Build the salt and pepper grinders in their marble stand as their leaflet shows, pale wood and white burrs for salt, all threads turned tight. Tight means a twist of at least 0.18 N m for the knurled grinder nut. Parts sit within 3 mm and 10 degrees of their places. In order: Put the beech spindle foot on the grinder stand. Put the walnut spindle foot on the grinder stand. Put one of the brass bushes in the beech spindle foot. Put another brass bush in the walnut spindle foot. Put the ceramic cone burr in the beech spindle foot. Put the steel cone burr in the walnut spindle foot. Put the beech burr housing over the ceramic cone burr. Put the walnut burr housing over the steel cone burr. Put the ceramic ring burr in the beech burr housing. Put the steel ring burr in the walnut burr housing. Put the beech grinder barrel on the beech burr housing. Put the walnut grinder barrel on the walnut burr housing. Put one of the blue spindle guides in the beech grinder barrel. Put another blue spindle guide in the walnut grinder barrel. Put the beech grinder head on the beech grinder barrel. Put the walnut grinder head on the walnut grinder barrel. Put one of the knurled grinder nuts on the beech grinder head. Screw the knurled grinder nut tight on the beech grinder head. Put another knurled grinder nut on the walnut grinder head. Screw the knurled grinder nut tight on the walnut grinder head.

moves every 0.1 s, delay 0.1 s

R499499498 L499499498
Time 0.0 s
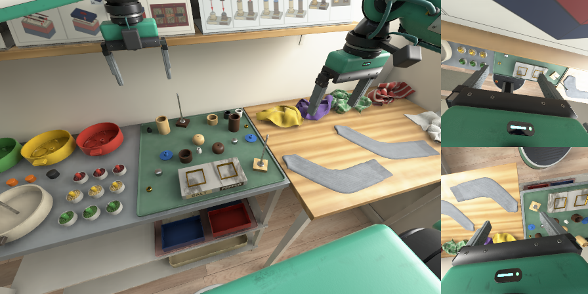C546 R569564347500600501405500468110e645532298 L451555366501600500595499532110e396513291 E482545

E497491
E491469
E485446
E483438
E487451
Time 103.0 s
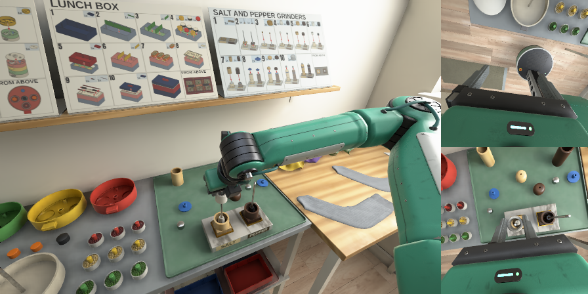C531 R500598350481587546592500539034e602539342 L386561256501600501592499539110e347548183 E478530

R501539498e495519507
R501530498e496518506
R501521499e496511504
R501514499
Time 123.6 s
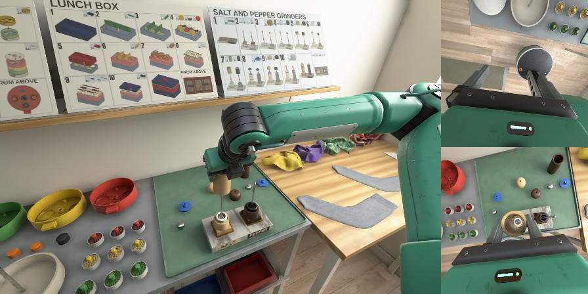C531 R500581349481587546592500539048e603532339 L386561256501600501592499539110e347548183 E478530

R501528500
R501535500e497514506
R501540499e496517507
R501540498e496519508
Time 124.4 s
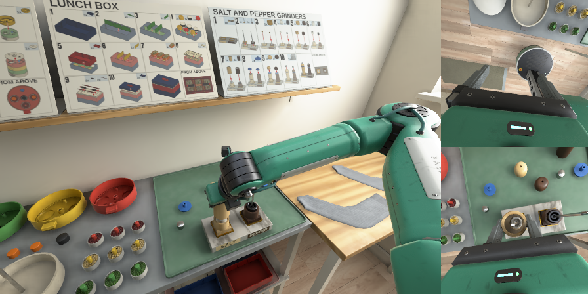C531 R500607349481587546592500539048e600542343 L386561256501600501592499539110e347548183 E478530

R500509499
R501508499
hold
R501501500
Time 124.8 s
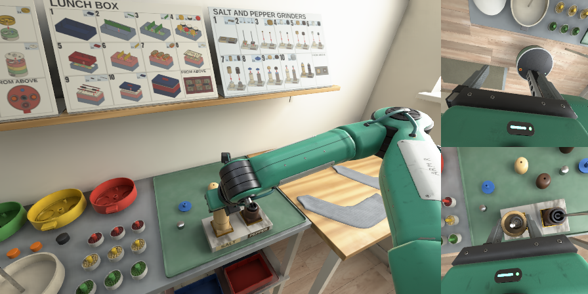C531 R500611349481587546592500539048e600545344 L386561256501600501592499539110e347548183 E478530

hold
hold
R501500499500500500518
hold
hold
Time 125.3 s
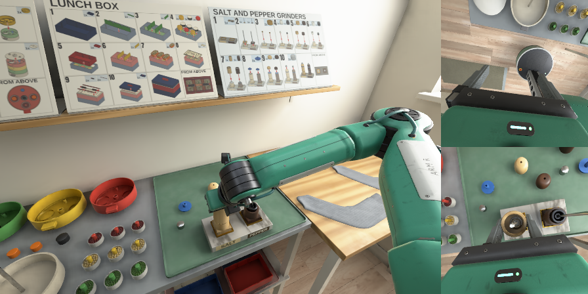C531 R500611349481587546592500539059e600545345 L386561256501600501592499539110e347548183 E478530

hold
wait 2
R501489499
R501477500
R502465503
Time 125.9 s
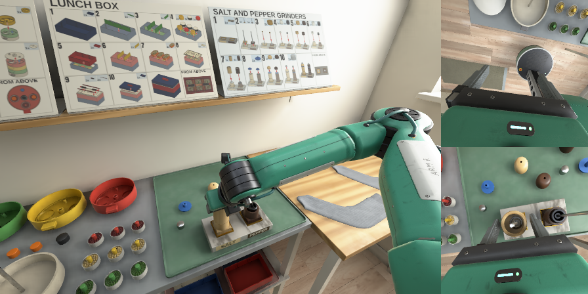C531 R500609349481587546592500539066e600544344 L386561256501600501592499539110e347548183 E478530

R504461508e509483491
R509470521e515488489
R514484535
R519502548
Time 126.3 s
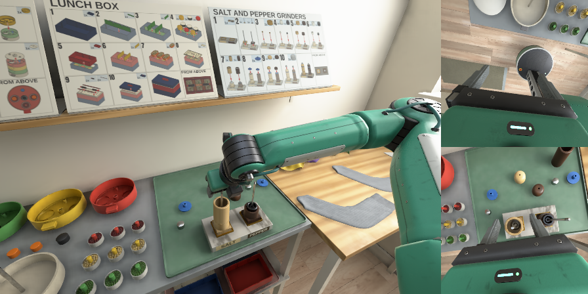C531 R501596354481587546592500539066e604539341 L386561256501600501592499539110e347548184 E478530

R521514554
R523520556
R523521557e511515496
R522522556e507511498
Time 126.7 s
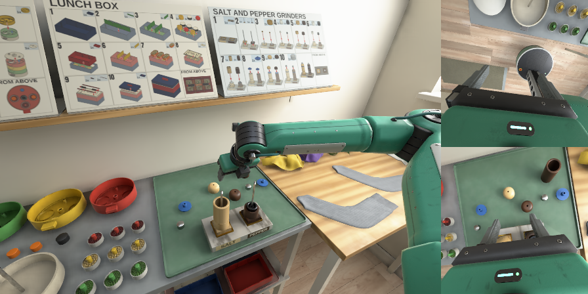C531 R510601378481587546592500539066e613547337 L386560256501600501592499539110e347548183 E478530

R522522557
R522522557
R522521556
R521520554
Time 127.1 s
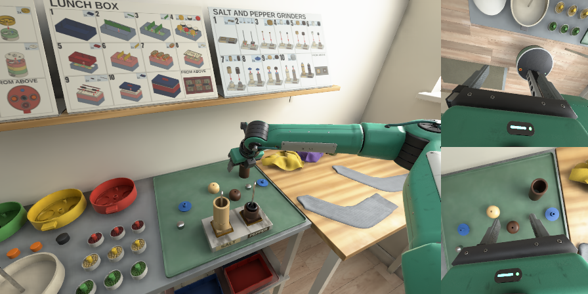C531 R517609399481587546592500539066e613550338 L386561256500600501592499539110e347548183 E478530

R519518550
R515515540e490506507
R511511529e491503506
R507506517
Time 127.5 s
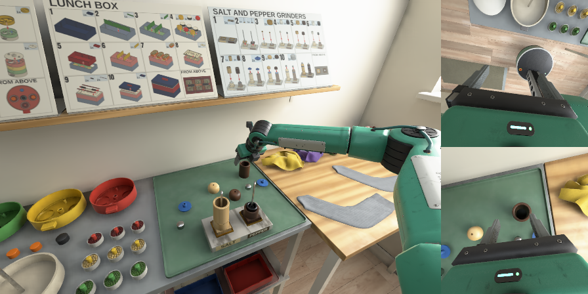C531 R525617420481587546592500539066e610554340 L386560256500600501592499539110e347548183 E478530

R504502510
R501500504
hold
hold
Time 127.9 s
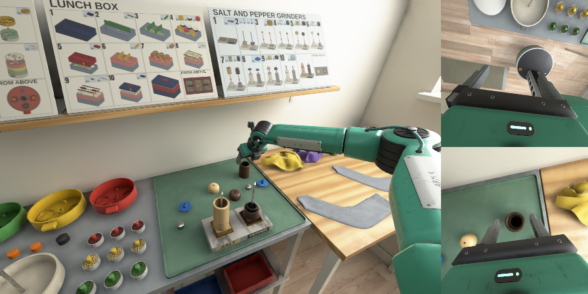C531 R527620426481587546592500539066e608555341 L386561256500600501592499539110e347548183 E478530

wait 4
R500499499
hold
hold
R500506499
R499513500
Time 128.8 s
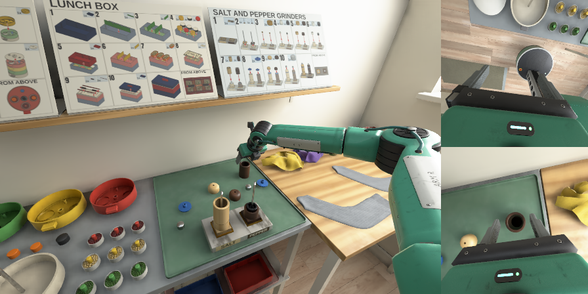C531 R526620426481586546592500538066e608555341 L386561256500600501592499539110e347548183 E478530

R500519500
R501519500
R501516499
R500511498
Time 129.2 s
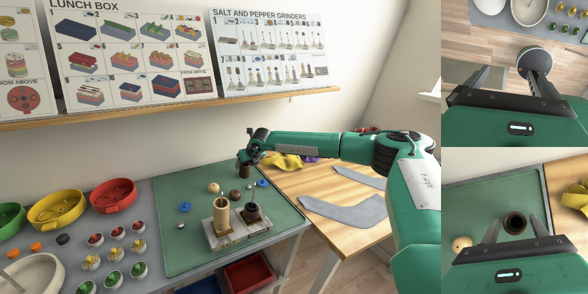C531 R526628426481587546592500538066e607558342 L386561256500600501592499539110e347548183 E478530

R500505499
R500501499
hold
hold
R501499499500499500460
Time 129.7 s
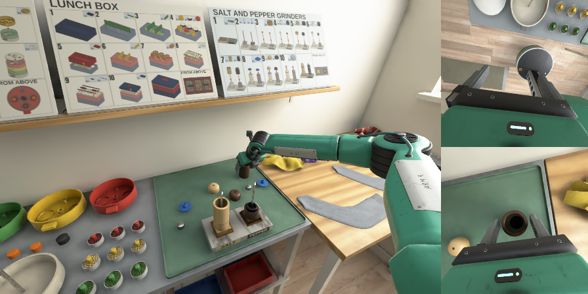C531 R526630426481587546592500538066e607559342 L387561256500600501592499539110e347548183 E478530

R501499499500499500460
R501499499500500500460
R500499499500501500490
R500499499500500500490
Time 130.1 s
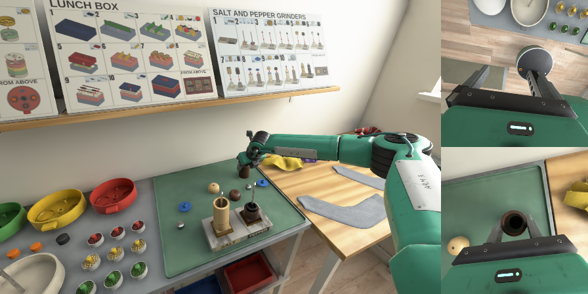C531 R526630426480587546592500539048e607560342 L386561256500600501592499539110e347548183 E478530

R500499499500500500490
hold
hold
hold
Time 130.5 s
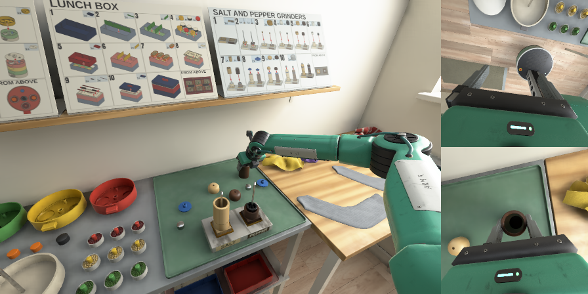C531 R526630426481587546592500539048e607560342 L386561256500600501592499539110e347548183 E478530

hold
R500487499
R500473497
R500460489e506484495
R500455478e511480491
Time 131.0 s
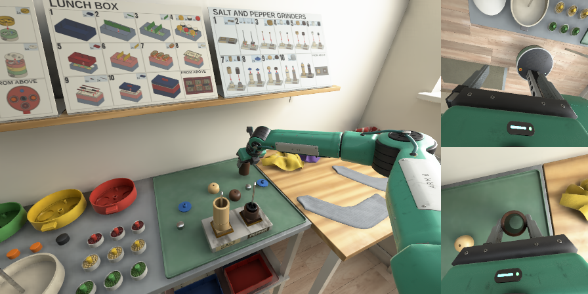C531 R526623425481587546592500539048e608558342 L387561256500600501592499539110e347548183 E478530

R500453463
R500455451
R499457444
R499459443
